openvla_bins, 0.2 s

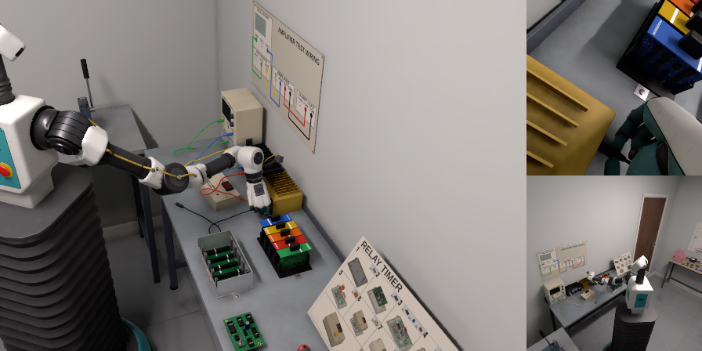R -7 125 1864, -7 56 83, 34 79 -51, 1, tips 17 34 106, 19 55 108, 7 43 64, -10 41 57, -21 40 52. Base. Camera 1207, 3 -81 -58

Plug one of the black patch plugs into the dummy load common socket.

127 128 128 128 128 128 0 129 134 125 130 123 125 128 129 128 128 128 128 128 129 127 128 128 128
